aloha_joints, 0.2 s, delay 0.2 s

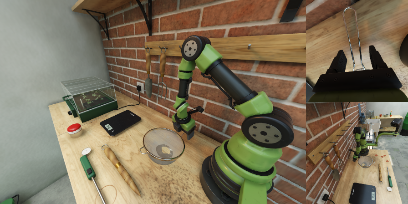R joints 5 47 134 -92 21 -2, 214 -76 932, -6 -31 -95, -98 21 0, 62. Camera 63 314 1305, 61 -64 -47, -73 -69 0
[0.096, 0.825, 2.333, -1.606, 0.368, -0.029, 0.66]

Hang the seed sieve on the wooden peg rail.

[0.099, 0.835, 2.331, -1.635, 0.367, -0.002, 0.23]
